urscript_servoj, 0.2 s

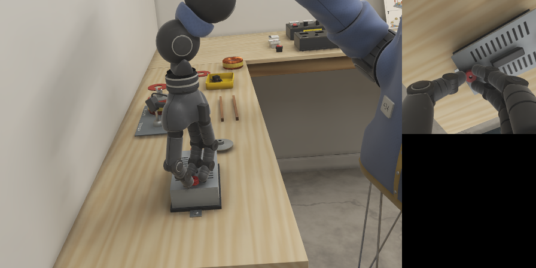R joints 137 3 -119 98 -58 43 -42, 685 152 75, 1 0 -100, -67 -74 0, 8, tips 0 -16 176, 15 14 178, -15 15 177. Torso joints 445. Camera 746 915 494, -10 -91 -40, -98 15 -9
servoj([2.3932, 0.0470, -2.0686, 1.7053, -1.0075, 0.7458, -0.7389])
rq_move(241)
set_thumb([0.000, -0.016, 0.176])
set_index([0.015, 0.014, 0.178])
set_middle([-0.015, 0.015, 0.177])
set_torso([0.445])

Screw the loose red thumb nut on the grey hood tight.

servoj([2.3474, 0.0643, -2.0121, 1.6911, -1.0937, 0.7244, -0.3067])
rq_move(255)
set_thumb([0.000, -0.008, 0.173])
set_index([0.015, 0.005, 0.175])
set_middle([-0.015, 0.010, 0.176])
